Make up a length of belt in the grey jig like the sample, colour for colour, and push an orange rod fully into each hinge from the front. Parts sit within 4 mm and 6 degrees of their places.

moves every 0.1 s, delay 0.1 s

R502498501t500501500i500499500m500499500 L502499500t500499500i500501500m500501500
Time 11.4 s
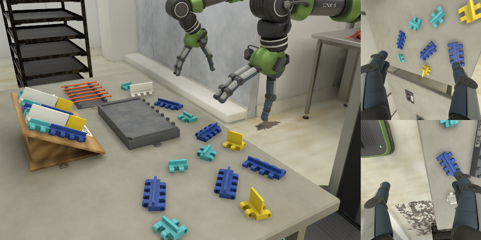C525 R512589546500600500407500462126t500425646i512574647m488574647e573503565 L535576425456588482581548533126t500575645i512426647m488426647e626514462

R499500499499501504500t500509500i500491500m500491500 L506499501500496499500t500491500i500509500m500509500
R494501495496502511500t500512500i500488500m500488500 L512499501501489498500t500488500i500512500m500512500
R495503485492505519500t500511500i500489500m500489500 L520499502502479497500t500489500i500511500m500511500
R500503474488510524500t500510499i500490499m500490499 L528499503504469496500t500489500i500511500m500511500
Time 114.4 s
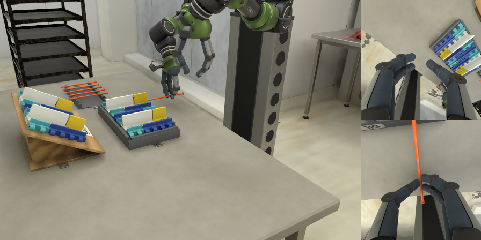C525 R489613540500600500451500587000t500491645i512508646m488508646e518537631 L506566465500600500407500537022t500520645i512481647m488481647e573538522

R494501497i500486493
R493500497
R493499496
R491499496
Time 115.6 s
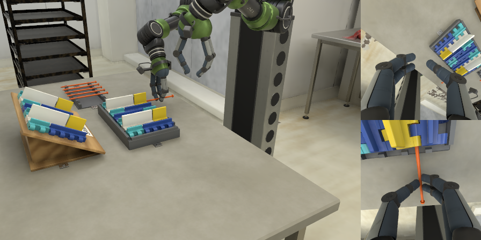C525 R478613534500600501451500587000t500491645i512508646m488508646e513538620 L506566465500600500407500537022t500520645i512481647m488481647e573538522

R484498491
R489498494
hold
hold
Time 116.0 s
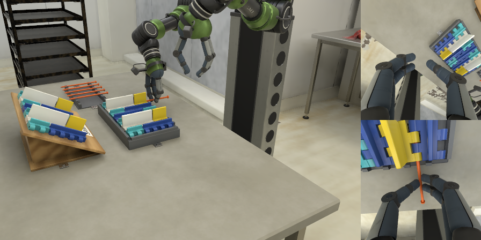C525 R474613532500600501451500587000t500491645i512508646m488508646e511538618 L506566465500600500407500537022t500520645i512481647m488481647e573538522

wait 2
R499499499t500513494i500489495m500489495
R501500500t500504498i500496498m500496498
R502500501t500499500i500501500m500501500
R505500503t500498500i500502500m500502500
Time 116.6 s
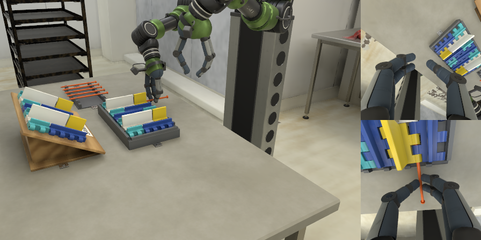C525 R474613532500600500451500587001t500490645i512508646m488508646e511538618 L506566465500600500407500537022t500520645i512481647m488481647e573538522

R514499508t500497500i500503500m500503500
R525499515t500496500i500504500m500504500
R537498522t500492500i500508500m500508500
R543498526
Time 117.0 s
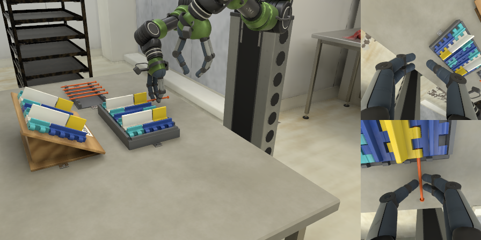C525 R479613534500600500451500587009t500486645i512512646m488512646e515538624 L506566465500600501407500537022t500520645i512481647m488481647e573538522

R541498521m500506500
R533499511i500503500m500503500
R522499498
R512500491
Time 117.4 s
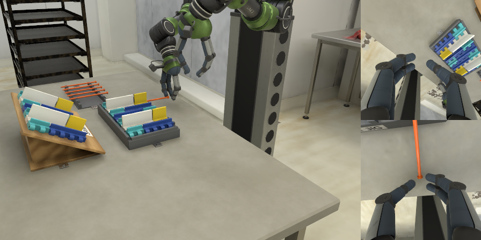C525 R491612540499600500451500587021t500480645i512518646m488518646e518537632 L506566465500600500407500537022t500520645i512481647m488481647e573538522

R501499488
R494499490
R488498491
R484498490
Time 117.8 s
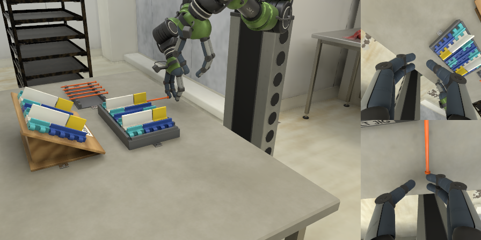C525 R492612537500600500451500587022t500480645i512519646m488519646e516538630 L506566465500600501407500537022t500520645i512481647m488481647e573538522

R477497486
R472498483i500499500
R469498481
R467498480i500498500
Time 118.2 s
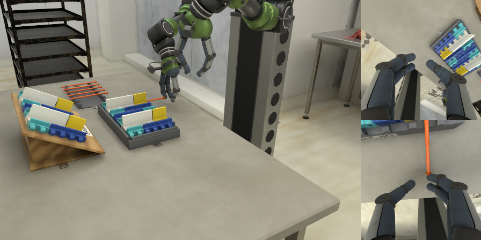C525 R488612534500600501452500587023t500480645i512520647m488519646e515538625 L507566465500600500407500537022t500520645i512481647m488481647e573538522

R468497481
R470497482i500497500
R474497485
R478497487i500496499
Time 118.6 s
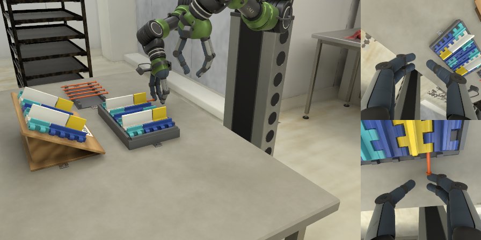C525 R478612528500600501452500588023t500480645i512521647m488519646e511538617 L506566465500600500407500537022t500520645i512481647m488481647e573538522

R480498489
R483498490i500495499
R487498492
Ri500495499
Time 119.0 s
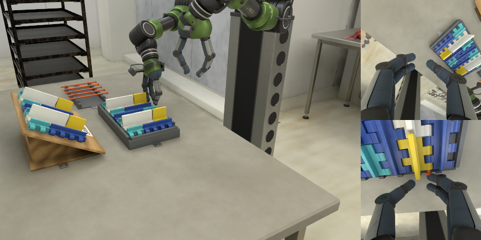C525 R472612525500600501452500588023t500480645i512520647m488519646e507538612 L506566465500600500407500537022t500520645i512481647m488481647e573538522

hold
Ri500495498
hold
Ri500494498
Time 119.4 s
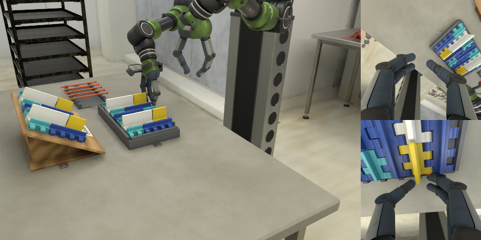C525 R472612525500600501452499588023t500480645i512520647m488519646e507538611 L506566465500600500407500537022t500520645i512481647m488481647e573538522

R499498499
R505498502
R506492505t500501500i500497499m500499500
R504483508t500507498i500494498m500494498
R494477518t500514495i500491497m500489497
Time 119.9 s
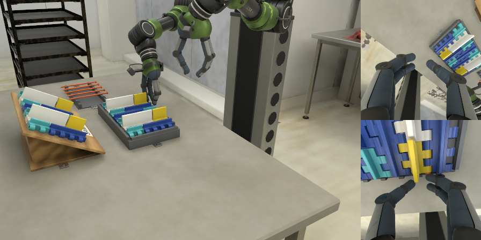C525 R472611525500600500452500587021t500480645i512517646m488519646e508538613 L506566465500600501407500537022t500520645i512481647m488481647e573538522

R481478534t500518493i500487496m500486495
R468484547t500497502i500503502m500502502
R457491554
R448496550m500508503
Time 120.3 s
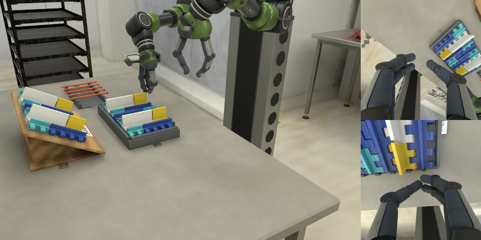C525 R468605534500600500451500587000t500494641i512508644m488508643e511538618 L506566465500600501407500537022t500520645i512481647m488481647e573538522

R439499542
R433500531
R428500521
R426500514
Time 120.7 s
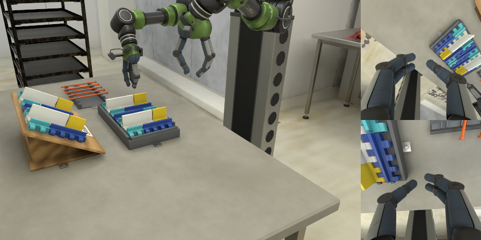C525 R449604548500600499451501587015t500484645i512516647m488516646e509538616 L506566465500600500407500537022t500520645i512481647m488481647e573538522

R425501510
R430503507
R439505505
R455508504
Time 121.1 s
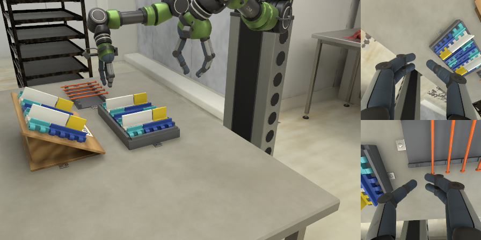C525 R425604552500600500451500587015t500484645i512516647m488516646e492536608 L506566465500600500407500537022t500520645i512481647m488481647e573538522

R472510502
R487509502
R496506500
R500503500
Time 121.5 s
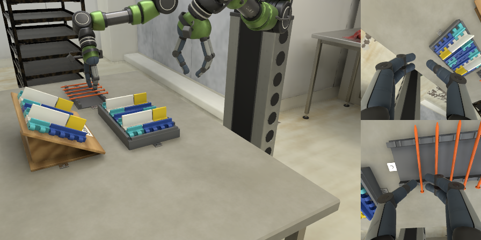C525 R412608553500600500451500587015t500484645i512516647m488516646e481532604 L506566465500600500407500537022t500520645i512481647m488481647e573538522

R501502500
hold
hold
hold
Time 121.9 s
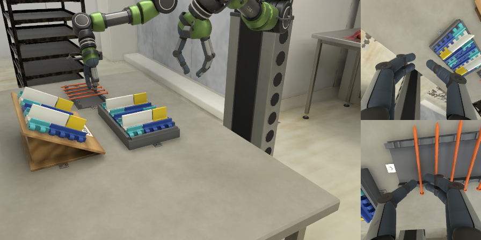C525 R412609553500600500451500587015t500484645i512516647m488516646e480532604 L506566465500600500407500537022t500520645i512481647m488481647e573538522

hold
R501506501
R501513501500499499500
R500519500
R500519500
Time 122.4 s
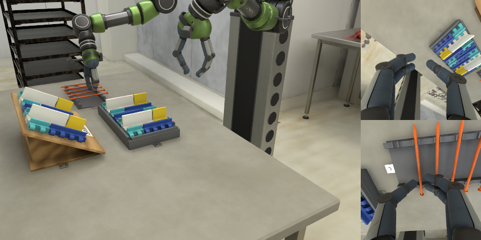C525 R412611553500600500451500587015t500484645i512516647m488516646e480532603 L506566465500600500407500537022t500520645i512481647m488481647e573538522

R501514500
R501508501
hold
hold
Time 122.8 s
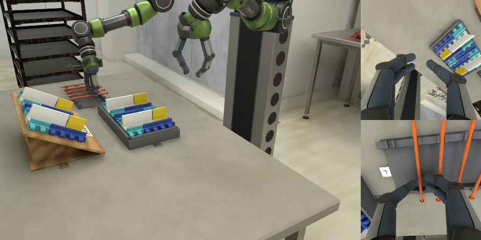C525 R412616553501600500450500587015t500484645i512516647m488516646e477531602 L506566465500600500407500537022t500520645i512481647m488481647e573538522

hold
Rt500504500i500496500m500496500
Ri500495500m500495500
Rt500505500i500495500
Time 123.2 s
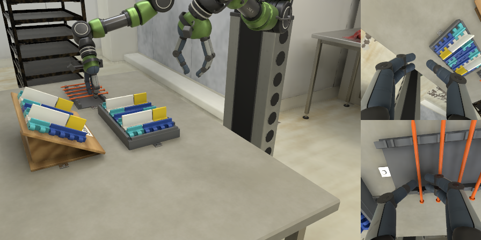C525 R412616553501600500450500587014t500484645i512515647m488515646e477531602 L506566465500600500407500537022t500520645i512481647m488481647e573538522

Rt500505500i500495500m500495500
Rt500505500i500495500m500495500
Rt500499500i500495500m500495500
Ri500497500m500495500
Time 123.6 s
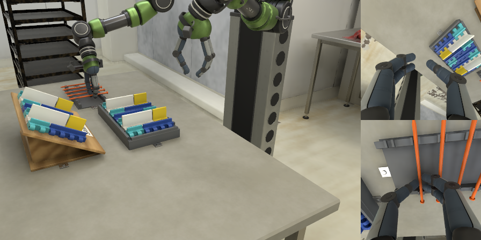C525 R412616553501600500450500587004t500489646i512510647m488510647e477531602 L506566465500600500407500537022t500520645i512481647m488481647e573538522

Rt500507497i500496498m500496498
Rt500514494i500493496m500494496
Rt500518492i500490495m500491495
hold
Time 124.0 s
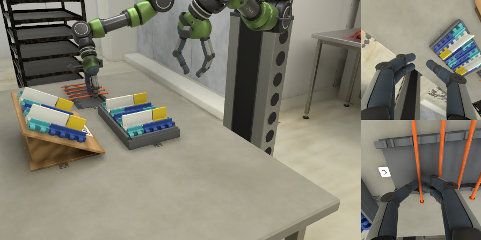C525 R412616553501600500450500587001t500489645i512508647m488508646e477531602 L506566465500600500407500537022t500520645i512481647m488481647e573538522

Rt500515493i500489495
hold
R501492501
R501479500
R505462497
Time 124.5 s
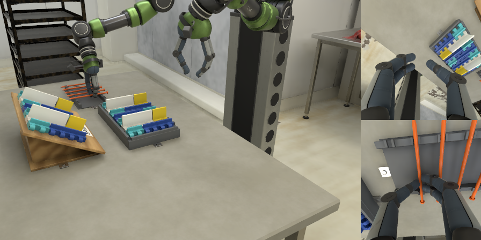C525 R412616553501600500450500587000t500490645i512508646m488508646e477531602 L506566465500600500407500537022t500520645i512481647m488481647e573538522

R513445492
R528442483
R544450472
R559466465
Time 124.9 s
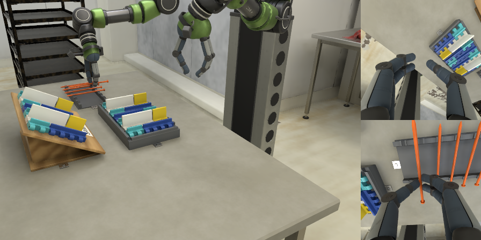C525 R415601550500600500450500587000t500490645i512508646m488508646e484533604 L506566465500600500407500537022t500520645i512481647m488481647e573538522

R569482462
R575492466
R579498472
R581499480
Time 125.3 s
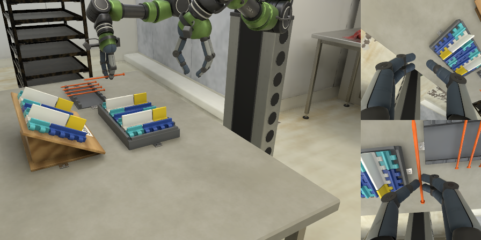C525 R436593539500600501450499587000t500490645i512508646m488508646e496537606 L506566465500600500407500537022t500520645i512481647m488481647e573538522

R583500487
R584501493499500500500
R584502497
R581510499
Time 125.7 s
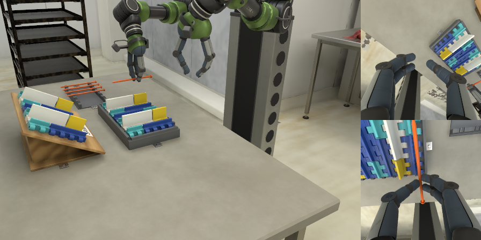C525 R463593532500600501450499587000t500490645i512508646m488508646e509538615 L506566465500600500407500537022t500520645i512481647m488481647e573538522

R577523500
R563537500
R544546501
R525544501t500514494m500489495
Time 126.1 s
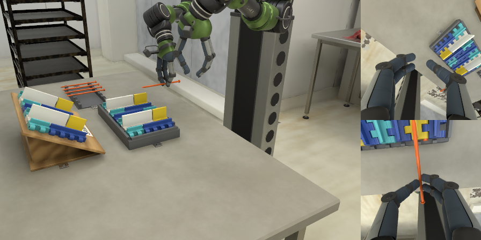C525 R488599532499600500450499587000t500490645i512508646m488508646e515538626 L506566465500600500407500537022t500520645i512481647m488481647e573538522

R512534501
R505521501
R501511501
hold
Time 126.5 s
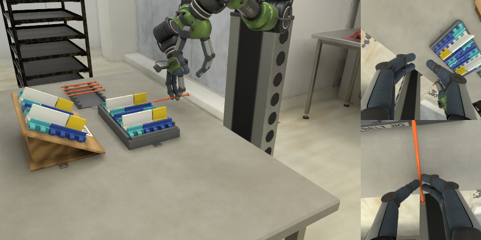C525 R494611532500600500450500587000t500490645i512508646m488508646e514538627 L506566465500600501407500537022t500520645i512481647m488481647e573538522

R500502501
hold
hold
hold
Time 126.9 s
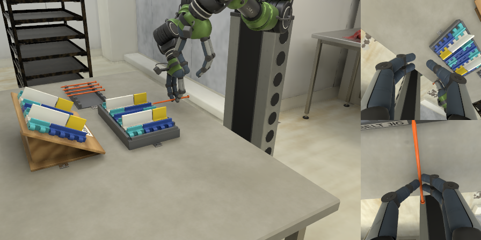C525 R494613532500600500450500587000t500490645i512508646m488508646e514538626 L506566465500600500407500537022t500520645i512481647m488481647e573538522

hold
R499500499t500517492i500486493m500487493
R497501497501501500500m500486493
R495501496i500485493
R494501496
R493500497
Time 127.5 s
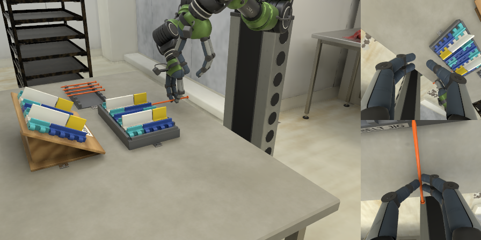C525 R493613531500600501451500587000t500490645i512508646m488508646e514538625 L506566465500600500407500537022t500520645i512481647m488481647e573538522

R493499496
R491498496
R490498495
R487499494
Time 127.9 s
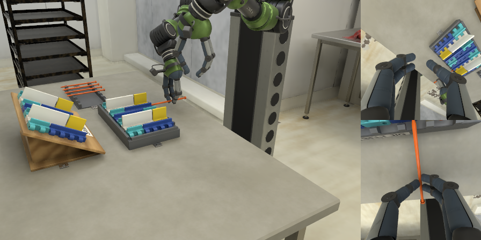C525 R491613529500600501451499587000t500490645i512508646m488508646e513538623 L506566465500600500407500537022t500520645i512481647m488481647e573538522

R483499491
R480499489
R478498488
R479499488
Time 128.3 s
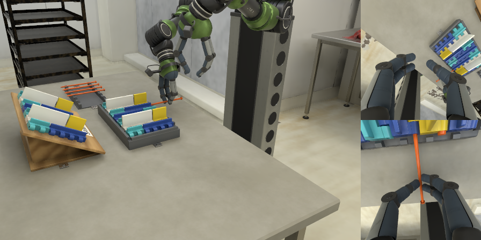C525 R487613527501600501451499587000t500490645i512508646m488508646e512538619 L507566465500600500407500537022t500520645i512481647m488481647e573538522

R479498489
R482499491
R486498492
R491499495
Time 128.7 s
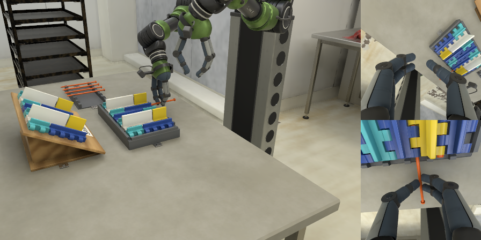C525 R480613524501600501451499587000t500490645i512507646m488508646e509538614 L506566465500600500407500537022t500520645i512481647m488481647e573538522

R494498497
hold
hold
hold
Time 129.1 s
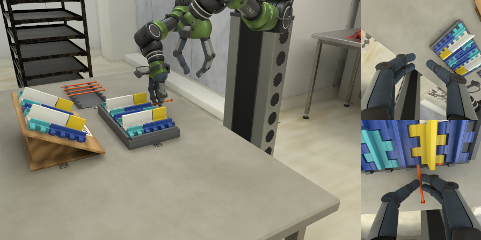C525 R478613523501600501451499587000t500490645i512507646m488508646e508538612 L506566465500600500407500537022t500520645i512481647m488481647e573538522

R500499500t500513494i500489494m500489495
R501500501t500504498i500496498m500496498
R502500501t500499500i500501500m500501500
R504500503t500498500i500502500m500502500
R513499508t500497500i500503500m500503500
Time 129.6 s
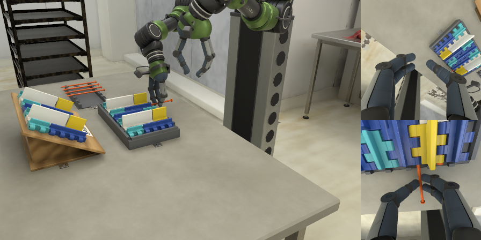C525 R478613523500600501451499587003t500489645i512509646m488509646e508538613 L506566465500600501407500537022t500520645i512481647m488481647e573538522

R523499515t500496500i500504500m500504500
R535498521499500500500t500492500i500509500m500508500
R542498525t500494500
R541498521t500496500
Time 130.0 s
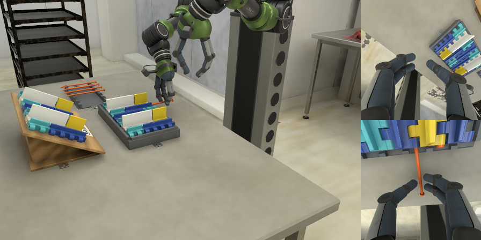C525 R488613528500600500451500587017t500482645i512516646m488516646e513538621 L506566465500600501407500537022t500520645i512481647m488481647e573538522

R535499514m500503500
R524499501
R514500492
R503499488
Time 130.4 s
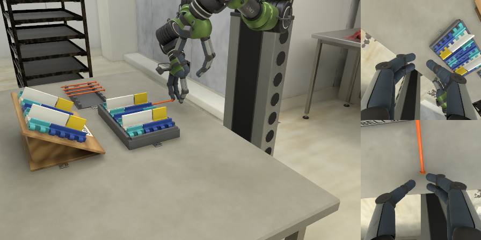C525 R497612531500600500451500587021t500480645i512519646m488519646e514538626 L506566465500600500407500537022t500520645i512481647m488481647e573538522

R496500490
R491499492
R487499492
R481498489
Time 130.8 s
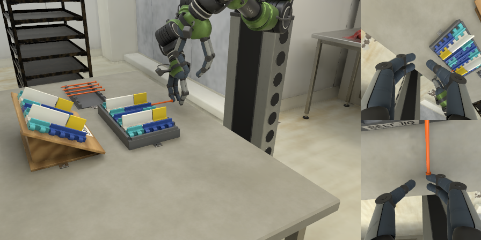C525 R496612527501600501451500587021t500480645i512519646m488519646e513538622 L506566465500600500407500537022t500520645i512481647m488481647e573538522

R475498486
R472498483
R471498483
R471497483499499501500
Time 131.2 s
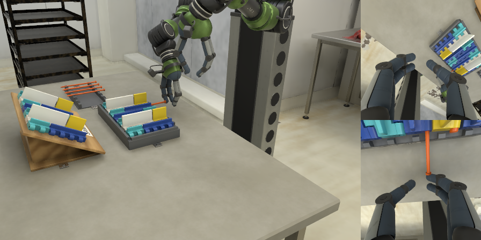C525 R489612523501600501451500587021t500480645i512519646m488519646e511538618 L506566465500600500407500537022t500520645i512481647m488481647e573538522

R471497484
R475497486
R478497488i500499500
R482498490
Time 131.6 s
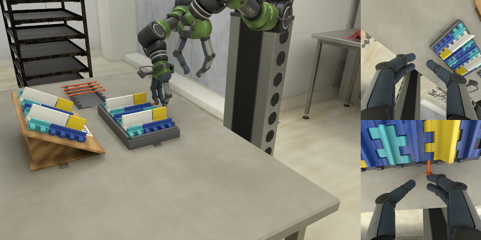C525 R480612518500600500451500587022t500480645i512520647m488519646e507538610 L506566465500600500407500537022t500520645i512481647m488481647e573538522

R484498491
R489498494
R493498496
hold
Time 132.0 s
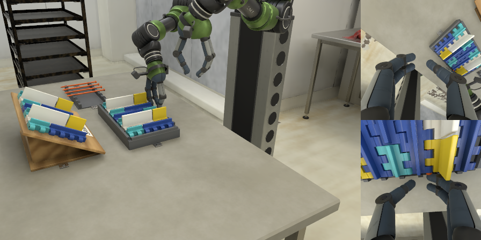C525 R477612516500600500451500587022t500480645i512520647m488519646e506538607 L506566465500600501407500537022t500520645i512481647m488481647e573538522

Ri500498499
hold
Ri500497499
R500498500
R505498503
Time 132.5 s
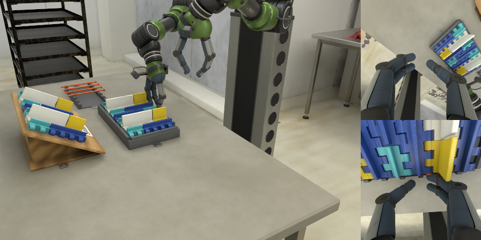C525 R477612516500600500451500587022t500480645i512520647m488519646e506538607 L506566465500600500407500537022t500520645i512481647m488481647e573538522

R506492506t500501500
R503483510t500507498i500494498m500495499
R492478521t500514495i500490497m500490497
R479479537t500518492i500487495m500486495
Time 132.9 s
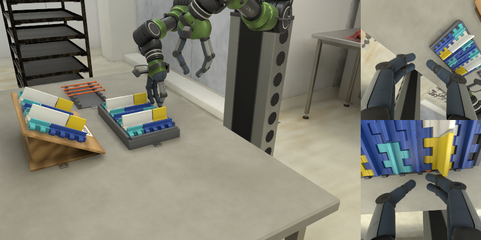C525 R478610517500600500451500587018t500482645i512517646m488518646e507538609 L506566465500600501407500537022t500520645i512481647m488481647e573538522

R467485551t500498501i500502501m500501501
R460491560t500490505i500506503
R453496561
R447498557
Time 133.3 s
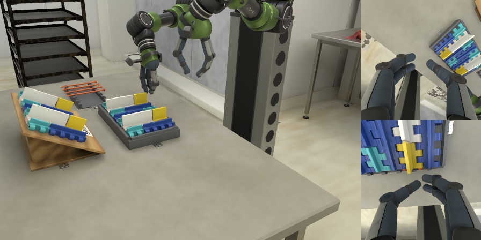C525 R469604531500600499451501587007t500488643i512513645m488513645e510538617 L506566465500600501407500537022t500520645i512481647m488481647e573538522

R441499551
R435500543
R430500536
R426500529
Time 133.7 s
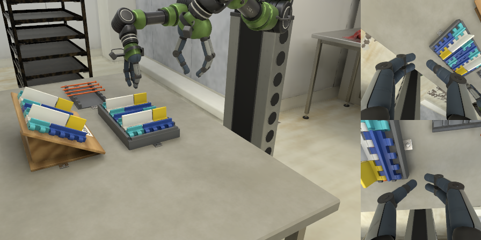C525 R448604550500600499451501587015t500483646i512515646m488516646e507538615 L506566465500600501407500537022t500520645i512481647m488481647e573538522

R424500524
R424501521
R429503518
R438506516
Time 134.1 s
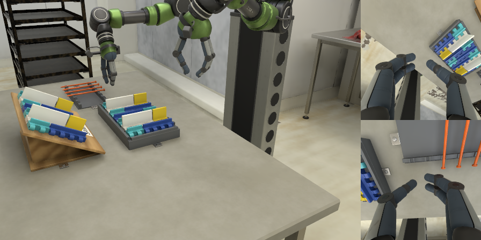C525 R426604557500600499451501587015t500483646i512515646m488516646e495537610 L506566465500600500407500537022t500520645i512481647m488481647e573538522

R454508512
R472510507
R487509503
R496507502
